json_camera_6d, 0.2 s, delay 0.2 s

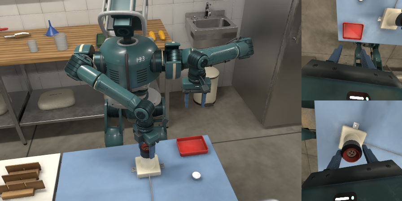R -17 205 1114, 3 82 58, 62 44 -65, 63. L 185 17 1141, 4 81 58, -100 3 3, 55. Base. Camera 919, -3 -82 -58
{"right": {"position": [-0.017, 0.205, 1.114], "rotation": [0.788, -0.372, 0.491, 0.615, 0.442, -0.653], "gripper": 0.063}, "left": {"position": [0.185, 0.017, 1.141], "rotation": [-0.007, 0.582, -0.813, -0.999, 0.025, 0.027], "gripper": 0.055}, "base": [0.000, 0.000, 0.000]}

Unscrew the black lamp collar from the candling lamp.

{"right": {"position": [-0.018, 0.205, 1.115], "rotation": [0.788, -0.372, 0.491, 0.615, 0.442, -0.653], "gripper": 0.045}, "left": {"position": [0.185, 0.017, 1.141], "rotation": [-0.007, 0.583, -0.813, -0.999, 0.026, 0.027], "gripper": 0.055}, "base": [0.000, 0.000, 0.000]}
